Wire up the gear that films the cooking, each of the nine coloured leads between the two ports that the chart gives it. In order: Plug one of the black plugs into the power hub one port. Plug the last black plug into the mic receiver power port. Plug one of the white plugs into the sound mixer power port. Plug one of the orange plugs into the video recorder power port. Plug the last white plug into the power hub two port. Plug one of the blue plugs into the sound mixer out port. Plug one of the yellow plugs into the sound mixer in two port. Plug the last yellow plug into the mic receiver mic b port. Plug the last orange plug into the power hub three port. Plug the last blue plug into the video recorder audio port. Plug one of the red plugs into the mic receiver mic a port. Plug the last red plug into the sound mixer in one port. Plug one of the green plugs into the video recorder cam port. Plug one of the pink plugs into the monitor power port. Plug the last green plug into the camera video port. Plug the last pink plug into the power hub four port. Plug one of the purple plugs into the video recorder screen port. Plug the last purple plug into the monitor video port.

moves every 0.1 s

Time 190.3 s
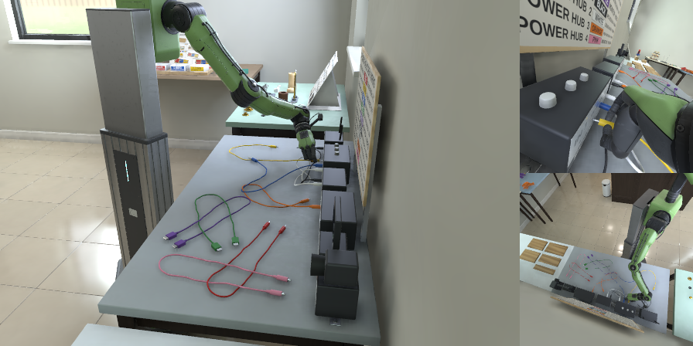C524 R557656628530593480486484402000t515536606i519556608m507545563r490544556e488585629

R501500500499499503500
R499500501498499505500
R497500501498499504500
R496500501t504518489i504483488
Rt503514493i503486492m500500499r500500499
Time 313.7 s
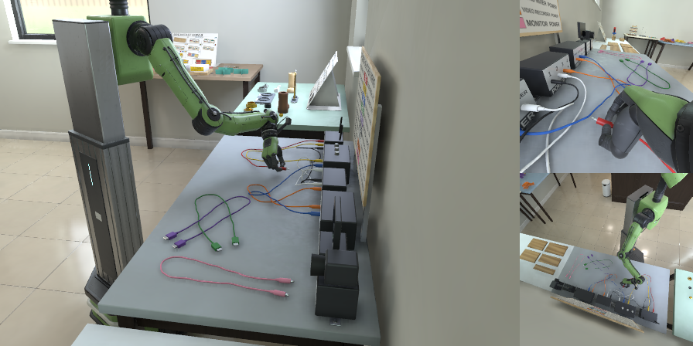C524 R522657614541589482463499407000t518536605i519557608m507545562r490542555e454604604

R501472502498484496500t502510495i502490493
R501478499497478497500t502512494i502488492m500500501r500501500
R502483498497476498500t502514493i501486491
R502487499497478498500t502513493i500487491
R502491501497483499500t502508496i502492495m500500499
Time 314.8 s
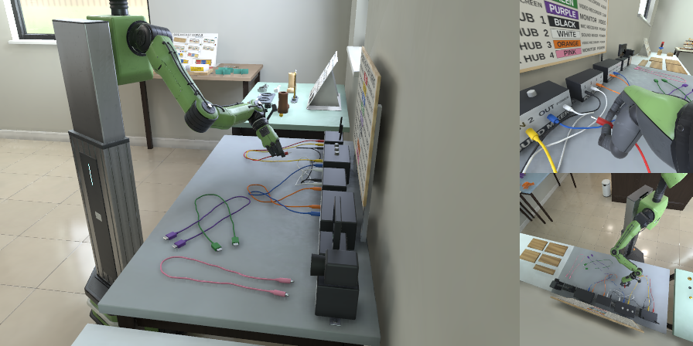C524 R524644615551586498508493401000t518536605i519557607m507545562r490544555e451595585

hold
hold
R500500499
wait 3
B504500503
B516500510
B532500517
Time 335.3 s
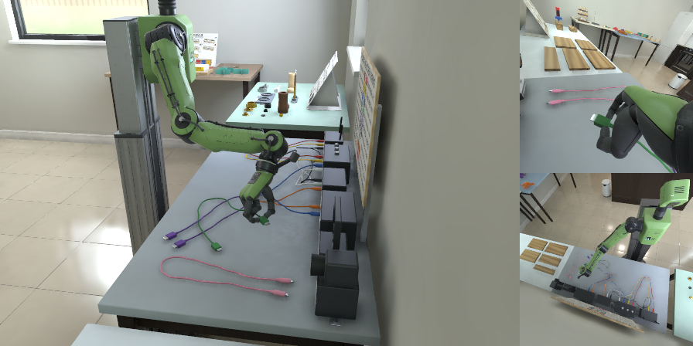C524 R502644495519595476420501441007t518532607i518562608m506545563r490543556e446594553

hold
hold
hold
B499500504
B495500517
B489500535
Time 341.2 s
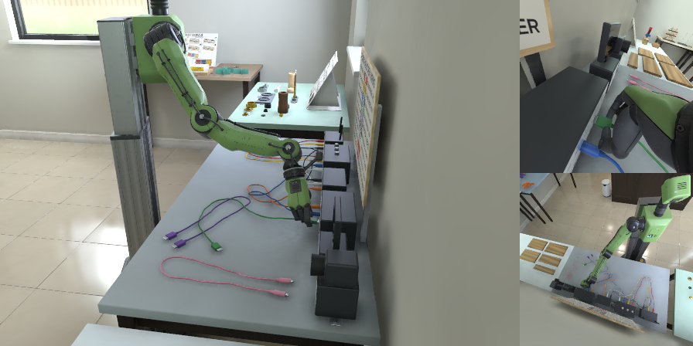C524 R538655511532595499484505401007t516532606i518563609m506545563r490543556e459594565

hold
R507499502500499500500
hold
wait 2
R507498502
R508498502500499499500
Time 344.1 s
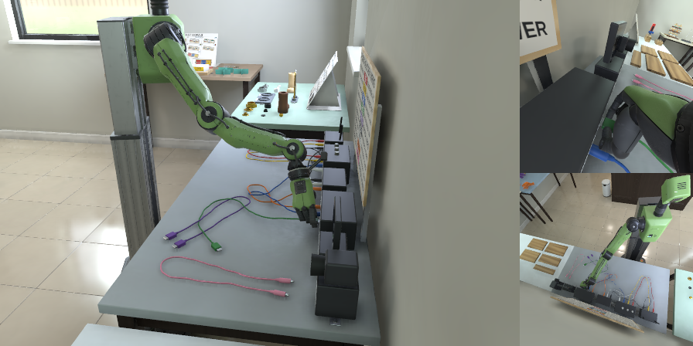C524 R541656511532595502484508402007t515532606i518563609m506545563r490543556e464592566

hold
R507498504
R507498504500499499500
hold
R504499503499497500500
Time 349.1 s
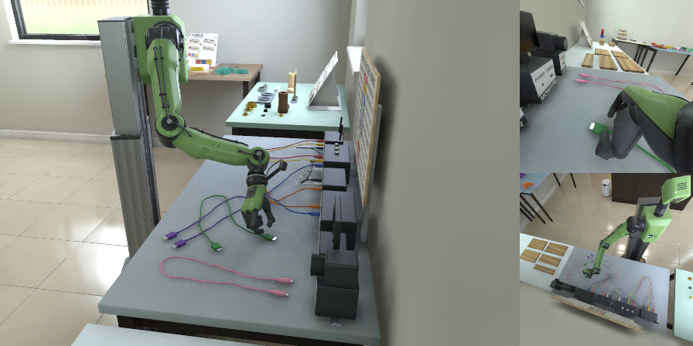C524 R505658505533591474449494414017t517525607i517569608m506543574r490541565e432598555

R497493502
hold
hold
hold
R500502501501501499500t500502499i500499499
R501504500501502498500t501506498i501494498m500500498r500500499
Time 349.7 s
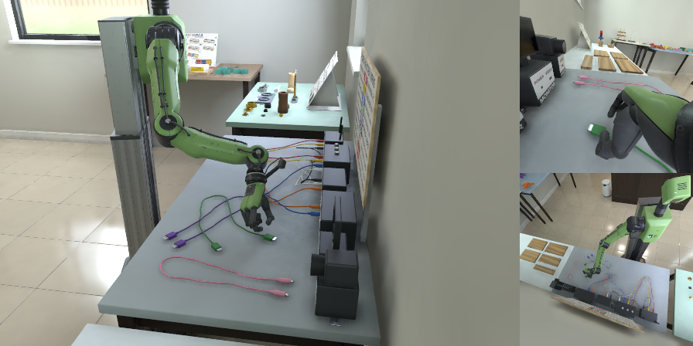C524 R504658505534590473448494415016t517525606i517569607m506543574r490541565e431597554

R501506499501502497500t500502499i500498499m500501500r500499500
R501508499501503497500t501506498i501494498m500500498r500500499
R501510499502503497500t500499501i500500501m500500501r500500501
R502511499502502497500t500503499i501495499m500500499r500500499
R502511500502501498500t500498502i500502502m500500502r500500501
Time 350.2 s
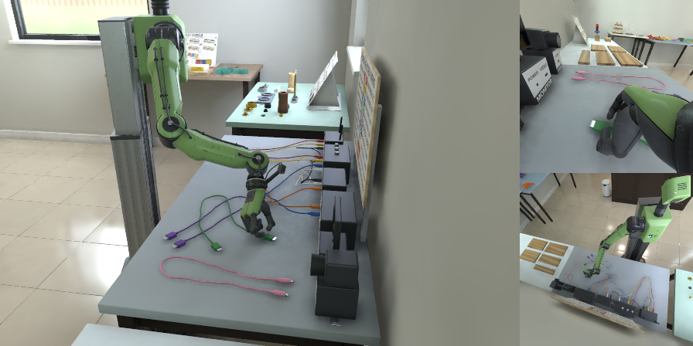C524 R505662505538589474445499417008t518530605i518563606m506544573r490540565e432599556

R500510501502501498500
R500508500501500499500
R499507500i499503502
Rt500505500i499498503
hold
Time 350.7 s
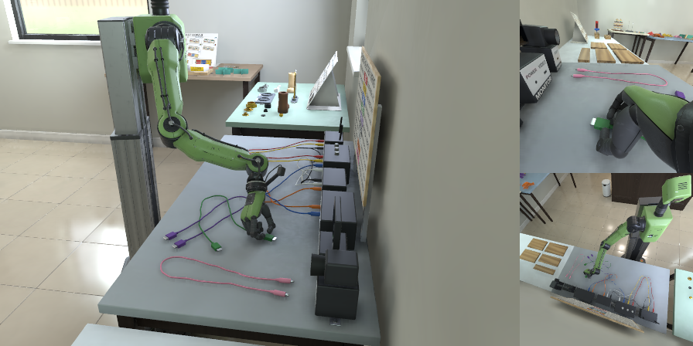C524 R505664504539589475445501417008t518530607i519562605m506543574r490540566e433599557

hold
R500506501501500500500t500499499i500498503
hold
Rt500499499
Ri499498503
R500506502
hold
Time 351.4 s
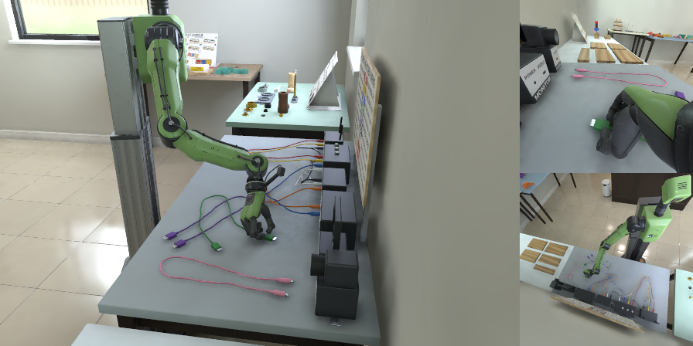C524 R505664504539589475444501417007t518530606i519560605m506543574r490540566e433599557

Rt500504499i499500502m500500499
Rt500506498i500499501m500500498r500500498
Rm500500497r500500497
Rt500505498i500498502m500500497
Rt500505498i500497502m500500497r500500498
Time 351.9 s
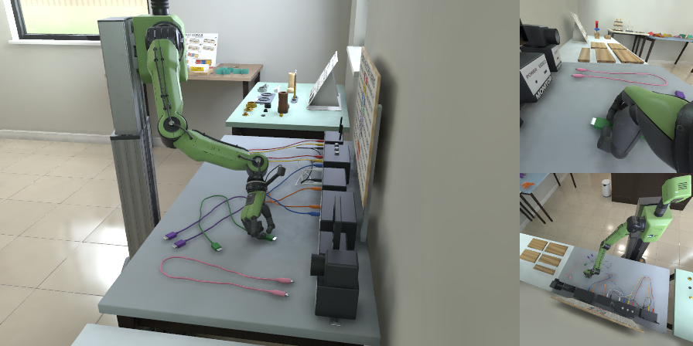C524 R505664505539589475445501417004t518533606i519559603m506544572r490541563e433599557

Rt501506498r500501498
Rt501507497i500496501m500500498
Rt501508497i500496501
R499503500t500508496i500496501r500500499
R499498499499500501500t500509496i500497501m500500499
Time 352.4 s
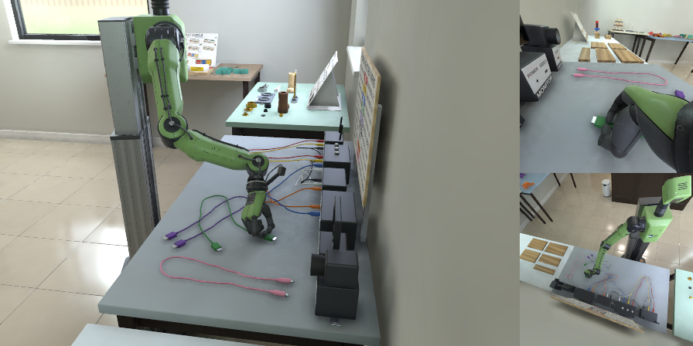C524 R506664505539589475445501417000t518536605i520553603m506543569r490541561e433599557

R499490498498500502500t500509496i500497501r500500499
R501481498497500503500t501508497i501496499m500501499r500500499
R505474500497499505500t501506498i501495499m500501499
R510471500498497508500t499498503i499501504m500500506r500499506
R509479500499498507500t499501503i499499503
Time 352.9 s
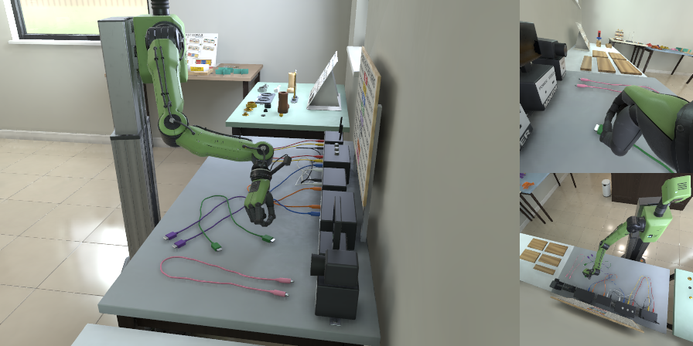C524 R508653504531591473447493415000t518541605i519553607m506544571r490540563e434597554

Rt500499502i499501502
Rt501509496i501492496m499500500r500500499
Rt502515490i503487491m500500498r500500497
R496501501t502510493i502491493
R492504502499500499500t501499499i500502498m500500501r500500501
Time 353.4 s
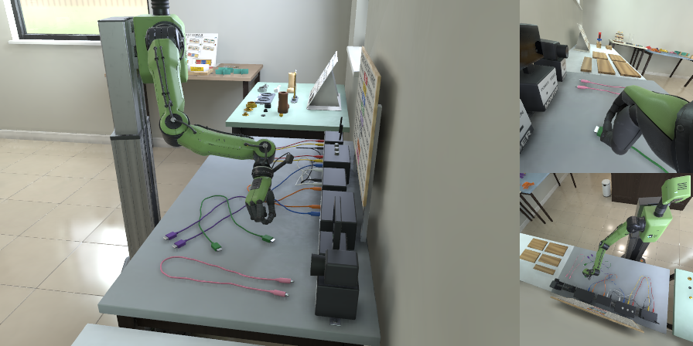C524 R507653505530591472447492416000t518542606i520552607m506543572r490540563e435596554

R486508502498499499500t500488501i498512501m500500502
R482510502498499499500t499485502i498515502m500500503r500500503
R482510502498500499500i498512502
R485508502499500498500t500494500
R491505501
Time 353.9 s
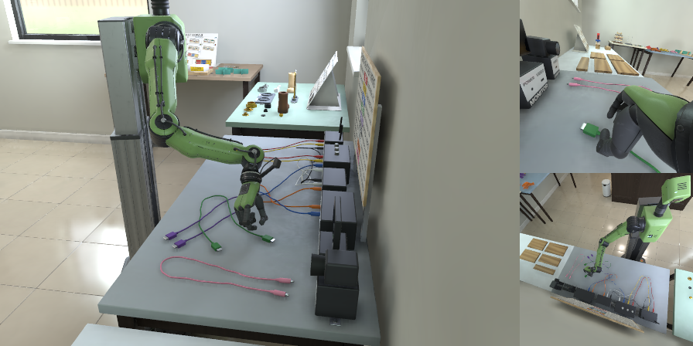C524 R499657505532590470448491415013t517528607i517567608m506543575r490540566e427596553

hold
Ri500499500
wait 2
R503502499501499500500
R507505497502499500500
R510509496503499500500
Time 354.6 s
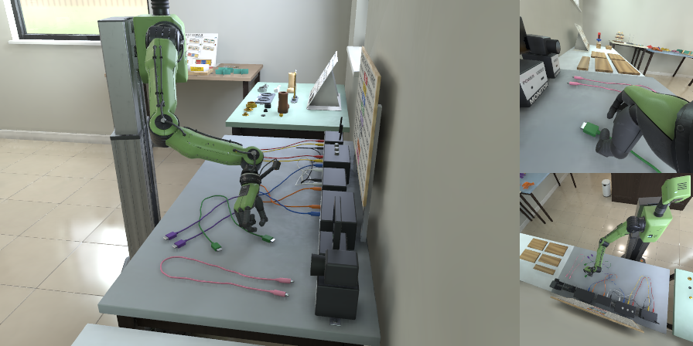C524 R500658505533590471448492415012t518527606i517566608m506543575r490540566e428597553

R512513495504498500500
R510514496
R506512497503499499500
R503509499
R501506500
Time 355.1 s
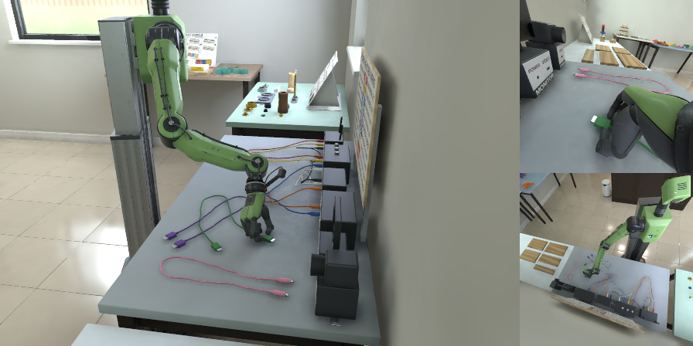C524 R504665503534591477450497414012t518527606i517566608m506543575r490540566e433599556

R500503500
R500501500500500500500
hold
Rt500505500i501495500
hold
Ri501495500
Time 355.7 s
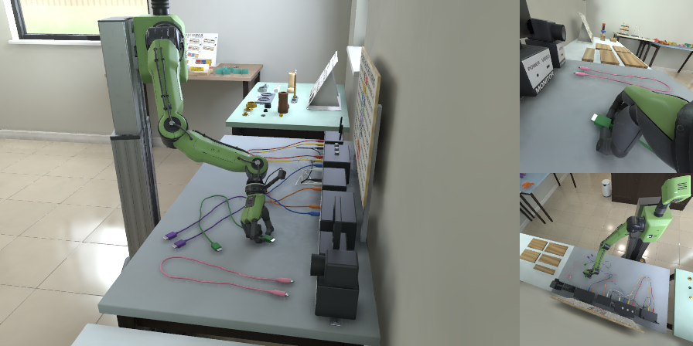C524 R504665503534591478450497413008t518530606i518563608m506543575r490540566e433599557

Rt500499500i500498499
Rt500506497i501491495m500500498r500500498
Rt501514493i503485491m500500497r500500497
Rt502518491i504483490m500500497
Rt501513494i502487493m500500497r500500497
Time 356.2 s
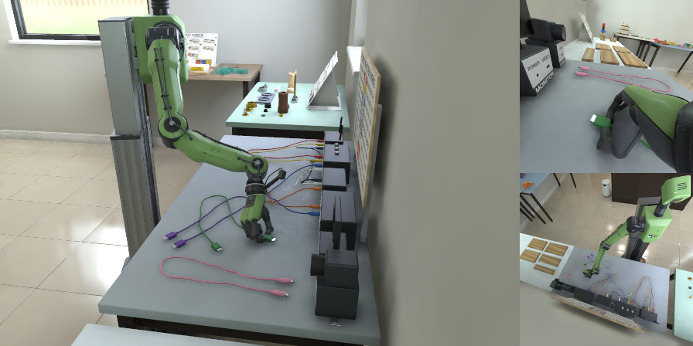C524 R504665503534591478450497413007t518531606i519562608m506543572r490540564e433599557

Rt501510495i501489495m500500497r500500497
Rt501509496i502491496m500500497
Rm500500497r500500497
Rm500500497
hold
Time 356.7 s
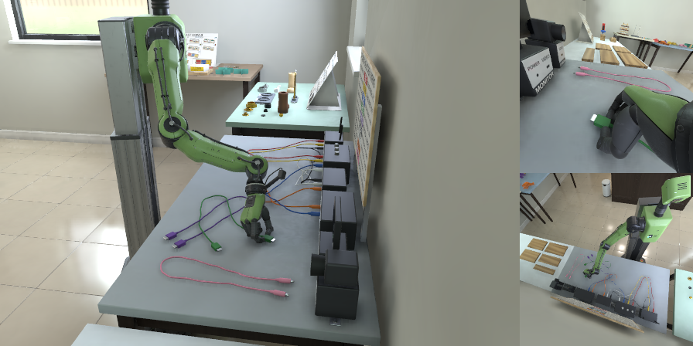C524 R504665503534591478450497413006t518531606i518562608m506543567r490540559e433599557

Rm500500497r500501497
hold
R499500499
Rm500501498r500501499
R500500500
hold
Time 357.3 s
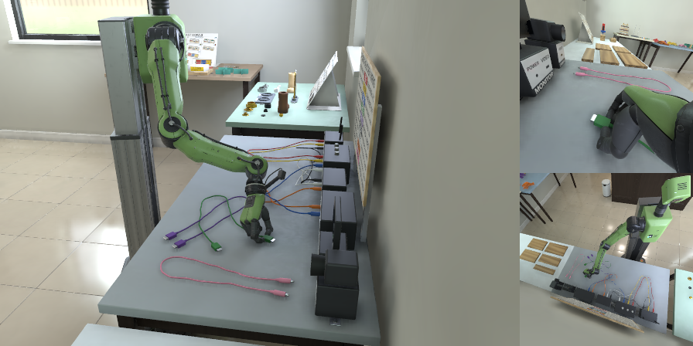C524 R504665503534591477450497413007t518531606i518562608m506544563r490542556e433599556

R500496501
R500490501498500501500
R501482501497500502500
R503478502497500503500
R509473504498500505500
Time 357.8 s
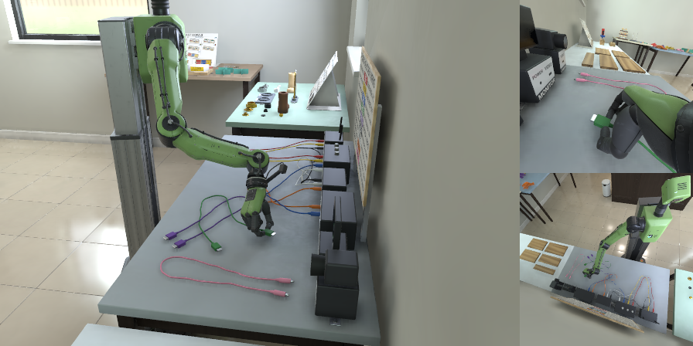C524 R505659503532591475450493414007t518531606i518562608m506544563r490542556e433597555

R517470507500499508500
R523471511503497509500
R526476513506496510500
R523482511506496508500
R518486509505496506500
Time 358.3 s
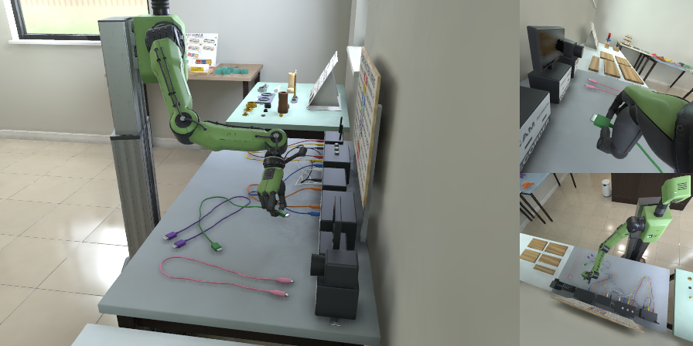C524 R515646508519596481456491411007t518531606i518562608m506544563r490542556e445595557

R510492505503497503500
R505497502
R501500501
R500500501500500500500
hold
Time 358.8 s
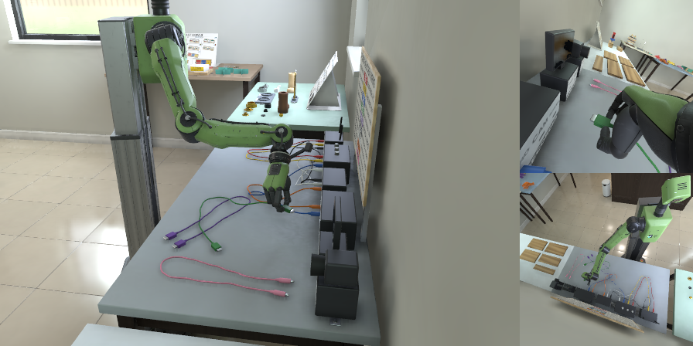C524 R518644510516597485458493409007t518531606i518562608m506544563r490542556e448595558

B503500501
B507500502
B508500502
hold
R500500500
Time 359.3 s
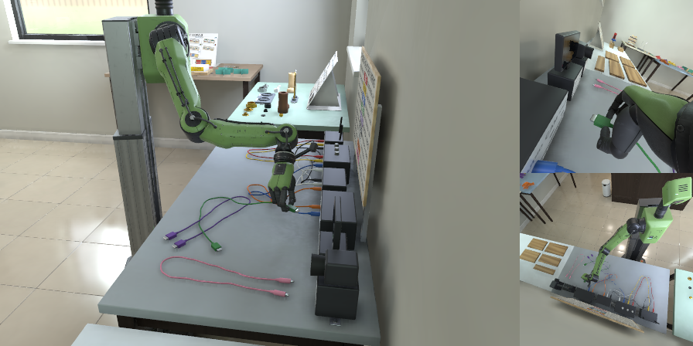C524 R521644511516597485459492409007t518531606i518562608m506544563r490542556e451595558

hold
hold
hold
hold
hold
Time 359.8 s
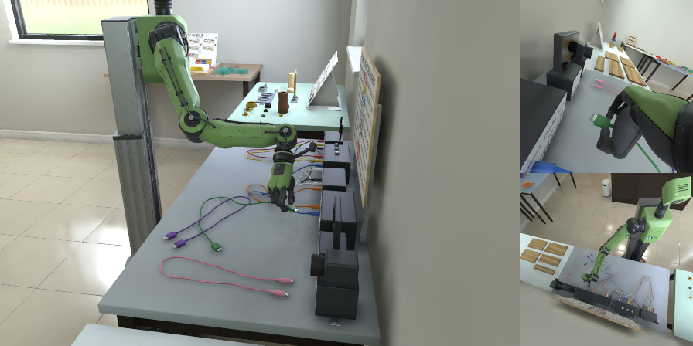C524 R521644511516597485459493409007t518531606i518562608m506544563r490542556e450595558

hold
R502502501500497500500
R505505503500492500500
R509509504500488499500
R512512504500485498500
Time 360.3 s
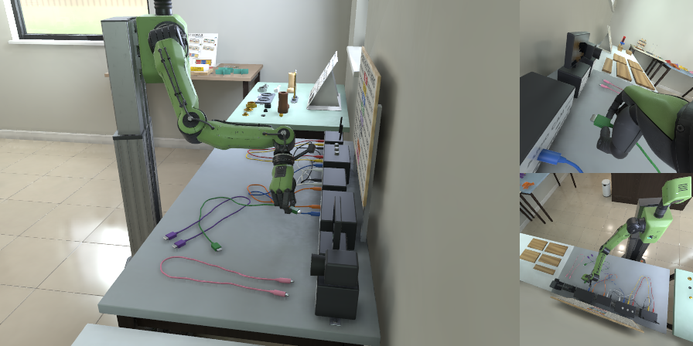C524 R523647512519597487470493405007t518531606i518562608m506544563r490542556e449596558

R516516503500484496500
R518518502501486495500t501510495i502489495m500501500r500501500
R517517500502491495500
R513513500502495496500t501512494i502488494
R507507500t501514493i501486492
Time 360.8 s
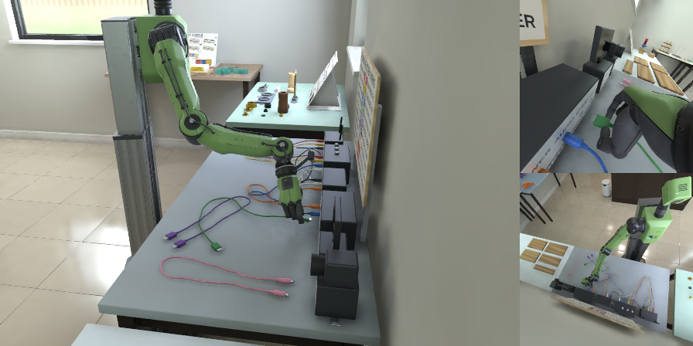C524 R531655512527596493487496401007t518531606i520562608m506545563r490543556e450598561

Rt501513494i501487493r500500499
Rt501509496i501491495m500500499
hold
hold
R503500499
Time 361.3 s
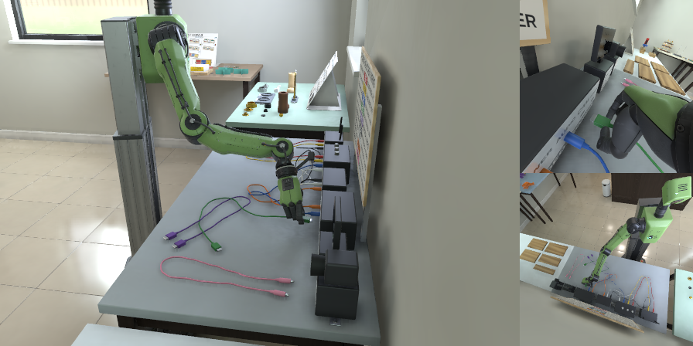C524 R532655512528596493487496401007t518531607i518562608m506545562r490543555e450598561

R506501498501500500500
R509502498
R510502498502499499500
R508501498
R505500499
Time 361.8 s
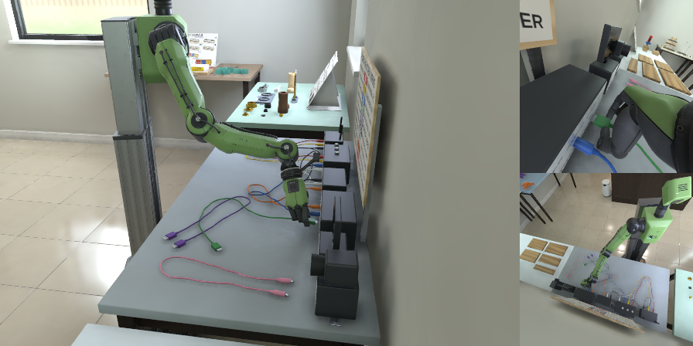C524 R536656511528596496488499401007t518531607i518562608m506545562r490543555e455597563

R503499499
R503499500
R504499500501501500500
R505500500502502499500t501510495i502490495m500500501
Rt501512494i502488494
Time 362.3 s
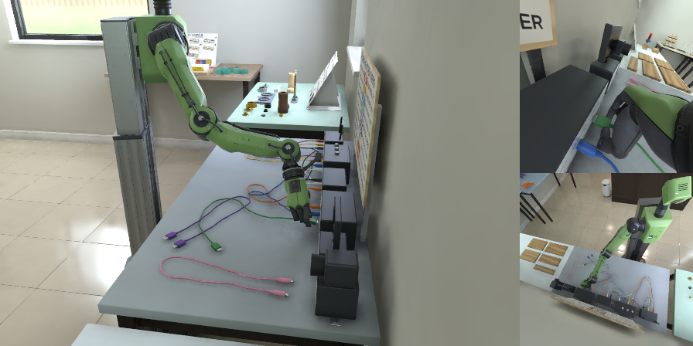C524 R537656511529596497486501401007t517531606i518562608m506545562r490543555e458596563

Rt502514493i503486493
Rt502516492i503484491
Rt502517490i503482489
Rt503519489i502480488
hold
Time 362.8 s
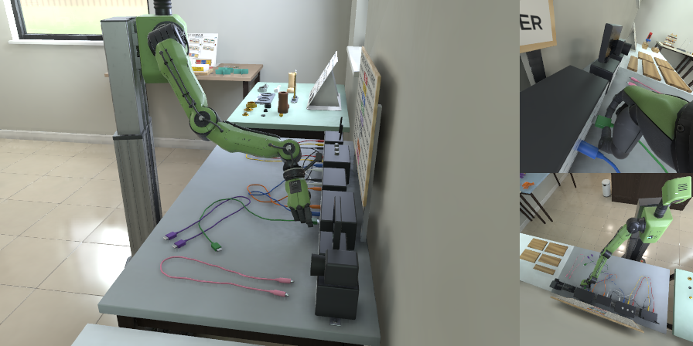C524 R537656511529596497486501401007t516532606i519562609m506545563r490543555e458596564

hold
hold
R499500500500500500500
R497500500499500501500
R496500500
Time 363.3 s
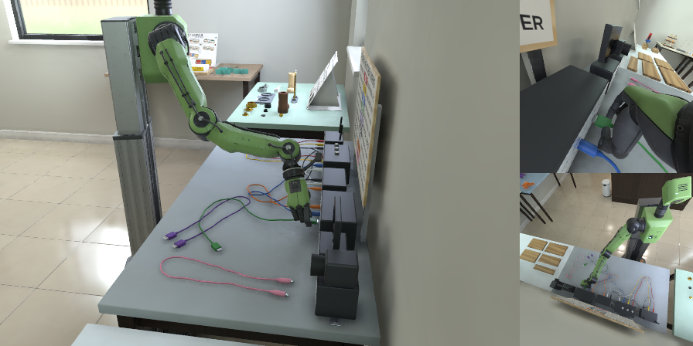C524 R537656511529596496486500401007t517532606i518562609m506545563r490543555e457596563

R496500500499499501500t504515492i503484491m500500499
R497501499t503511495i502488494
R499501498499498500500t502508496i501490495
R502501499
R504501499501499500500i502491495
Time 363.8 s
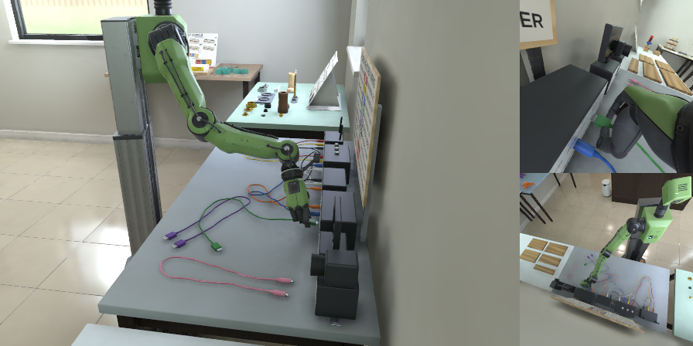C524 R536656511529596496489499401007t519531606i518562609m506545562r490543555e456596563

R505500500501501500500
R505499500501502499500
R504499500501502499500t502510495i502489494m500500501
Rt502512494i502487493
R503499501t502514492i502485491
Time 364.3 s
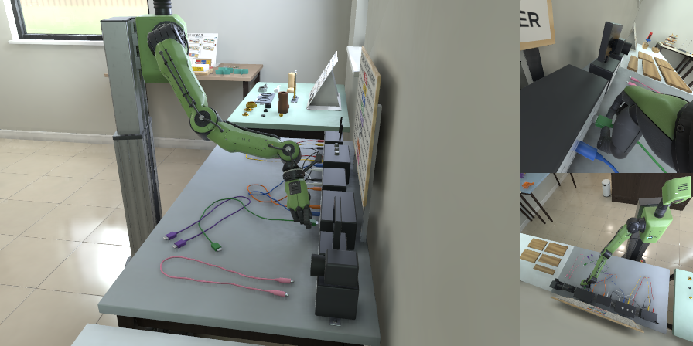C524 R537656510529596497486501401007t518532606i518562608m506545563r490543555e459595564

Rt502516491i503483490
Rt503518490i504481489
Rt503519490i504481488
R502499501
R499499501
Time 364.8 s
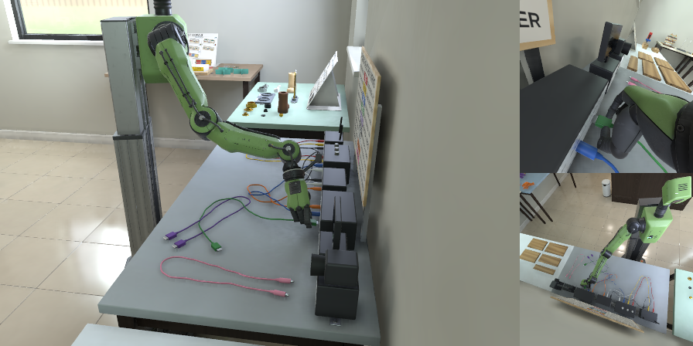C524 R537656510529596497486501401007t518532606i519562608m506545563r490543555e458595564

R498499502499500500500
R497498503
R497497503499499501500t502515492i502484491m500500499
R499497502499498501500t501511495i501488494
R501498501t501508496i500490495
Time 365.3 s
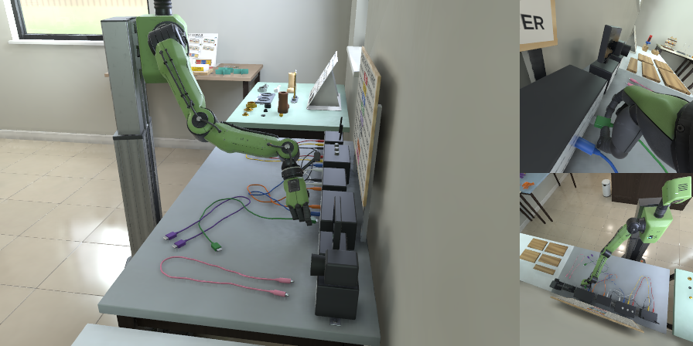C524 R536655512528596496488499401007t518531606i520562609m506545562r490543555e456596563

R504499501500499500500
R505500500i501491495
R504500500501501499500
R503500500501502499500
Rt501511495i502489494m500500501
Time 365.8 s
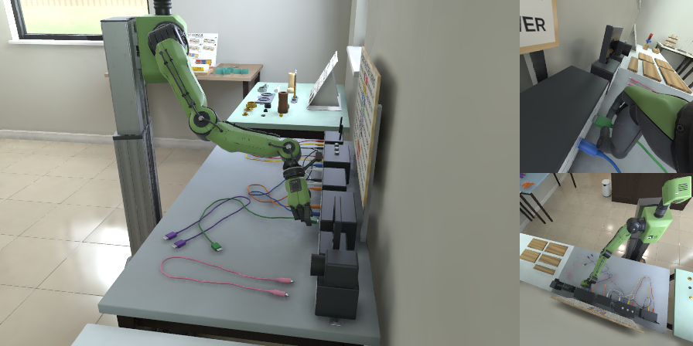C524 R537655511529596497487501401007t518531606i518562608m506545562r490543555e458596563

Rt502513494i503487493
Rt502515492i503485491
Rt502517491i503483490
R502499500501501500500t502519489i504481488
R503500499501502499500
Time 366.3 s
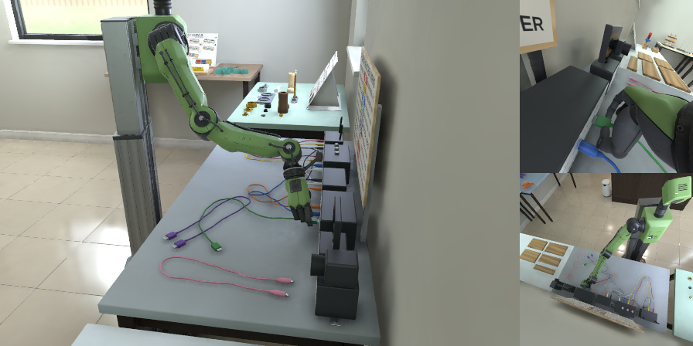C524 R538655511529596497485501401007t518532606i519562609m506545563r490543555e458596564

R504500500501502499500
hold
hold
hold
R504500499501500500500
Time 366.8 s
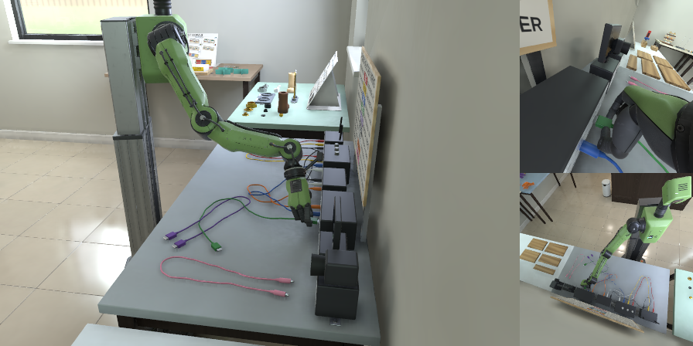C524 R538656511529596497484502401007t517532606i518562608m506545563r490543555e459595564

R506501499
R508500500501499499500
R509499500
hold
hold
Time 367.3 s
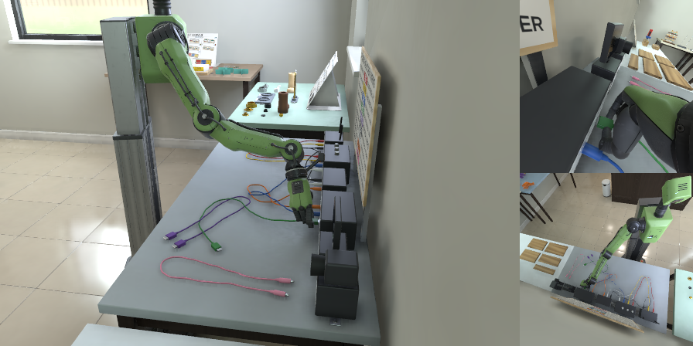C524 R539656511530595499485503401007t515532606i518562609m506545563r490543555e461594565

hold
R507499502501500499500
R508499503502501499500
R509498503502501500500
R509499503502501500500
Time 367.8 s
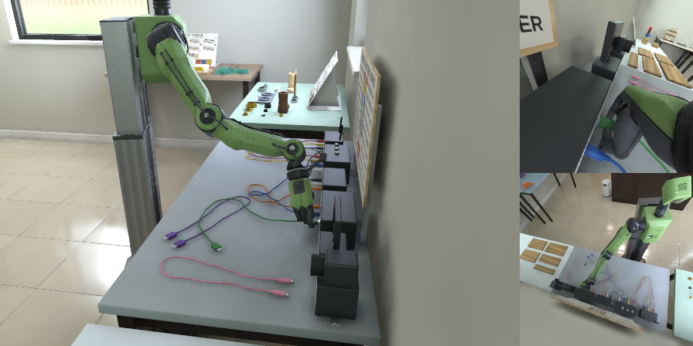C524 R540656511529596500483505402007t515532606i518563609m506545563r490543555e463594565

hold
hold
Rt507518490
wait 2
R507498503
R508498504
